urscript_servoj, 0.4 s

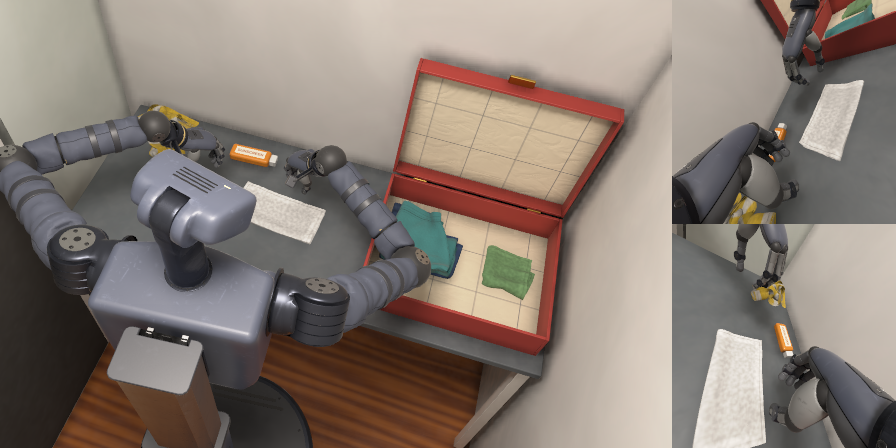R joints 52 33 -56 98 58 -66 2, 564 -77 133, 1 0 -100, 65 76 0, 34, tips 15 22 124, 21 71 125, 4 72 125, -12 72 121, -28 74 109. L joints 75 55 -84 107 75 -49 8, 538 164 162, 0 0 -100, -70 72 0, 35, tips 15 -22 124, 21 -72 125, 4 -72 125, -13 -72 121, -28 -74 109. Torso joints 733. Base. Camera -425 -290 1484, 55 6 -83, 20 -98 7
servoj([0.9081, 0.5790, -0.9770, 1.7043, 1.0104, -1.1532, 0.0401]) # right
rq_move(164) # right
set_thumb([0.015, 0.022, 0.124]) # right
set_index([0.021, 0.071, 0.125]) # right
set_middle([0.004, 0.072, 0.125]) # right
set_ring([-0.012, 0.072, 0.121]) # right
set_little([-0.028, 0.074, 0.109]) # right
servoj([1.3012, 0.9532, -1.4655, 1.8660, 1.3003, -0.8616, 0.1429]) # left
rq_move(162) # left
set_thumb([0.015, -0.022, 0.124]) # left
set_index([0.021, -0.072, 0.125]) # left
set_middle([0.004, -0.072, 0.125]) # left
set_ring([-0.013, -0.072, 0.121]) # left
set_little([-0.028, -0.074, 0.109]) # left
set_torso([0.733])
set_base([0.000, 0.000, 0.0000])

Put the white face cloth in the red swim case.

servoj([0.9136, 0.5582, -0.9902, 1.6744, 1.0955, -1.1464, -0.0885]) # right
rq_move(104) # right
set_thumb([0.015, 0.011, 0.124]) # right
set_index([0.021, 0.082, 0.125]) # right
set_middle([0.004, 0.083, 0.125]) # right
set_ring([-0.012, 0.083, 0.121]) # right
set_little([-0.028, 0.086, 0.109]) # right
servoj([1.3118, 1.0005, -1.4723, 1.8080, 1.3366, -0.8390, 0.1268]) # left
rq_move(130) # left
set_thumb([0.015, -0.016, 0.124]) # left
set_index([0.021, -0.078, 0.125]) # left
set_middle([0.004, -0.078, 0.125]) # left
set_ring([-0.013, -0.078, 0.121]) # left
set_little([-0.027, -0.080, 0.109]) # left
set_base([0.000, 0.000, 0.0002])
